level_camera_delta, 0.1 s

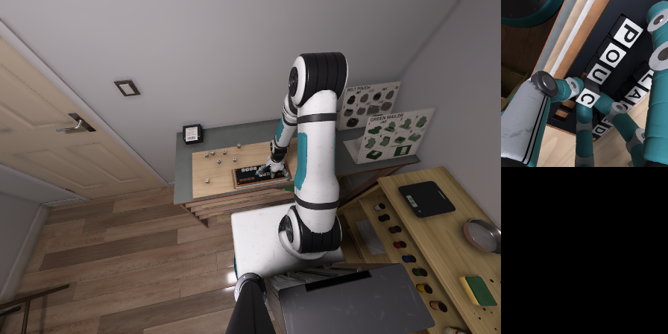R 133 859 461, 0 100 0, 21 0 98, 14, tips 0 -15 146, 90 -29 145, 10 13 146, -8 11 146, -91 -29 145. Base. Head -10 60. Camera 1748, 0 87 50, 100 0 0

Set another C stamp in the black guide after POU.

R499503499500499500486t500509495i500500500m496490495r503497498l500500500 E499500
